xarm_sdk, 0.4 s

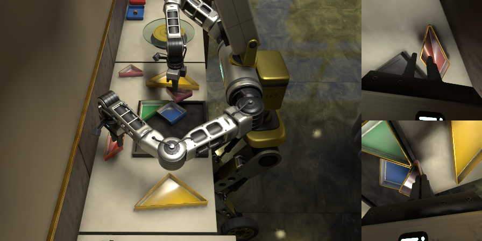R 286 -96 100, 0 0 -100, -27 -96 0, 2. L 518 162 70, 0 0 -100, 65 -76 0, 24. Base. Camera 319 1001 1085, -3 -68 -74, -100 5 0
right.set_servo_cartesian([286.0, -96.0, 100.3, 180.0, -0.1, -15.6])
right.set_gripper_position(17)
left.set_servo_cartesian([517.7, 162.2, 69.7, -179.7, -0.1, 40.6])
left.set_gripper_position(188)
base.move(0.0, 0.0, 0.0)

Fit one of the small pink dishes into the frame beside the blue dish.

right.set_servo_cartesian([255.9, -76.9, 90.1, 179.8, -0.2, -3.9])
right.set_gripper_position(0)
left.set_servo_cartesian([517.5, 162.2, 69.5, -179.7, -0.1, 40.6])
